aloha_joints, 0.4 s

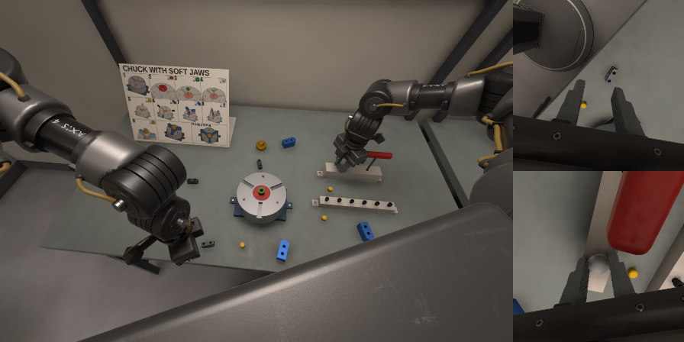R joints 84 59 -113 97 -63 -6 32, 459 -452 882, 0 0 -100, -100 -9 0, 26. L joints 97 3 -113 138 -69 -12 139, 302 91 973, 0 1 -100, 99 13 0, 36. Torso joints 826. Base. Head -17 56. Camera 118 -21 1510, 54 -17 -82, -30 -96 0
[1.692, 0.045, -1.980, 2.410, -1.209, -0.207, 2.433, 0.32, 1.468, 1.025, -1.966, 1.696, -1.098, -0.111, 0.565, 0.24, 0.826, 0.000, 0.000, 0.000, -0.301, 0.970]

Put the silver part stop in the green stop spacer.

[1.692, 0.045, -1.980, 2.413, -1.209, -0.209, 2.435, 0.32, 1.511, 1.040, -1.949, 1.740, -1.151, -0.101, 0.595, 0.00, 0.826, 0.000, 0.000, 0.000, -0.300, 0.970]
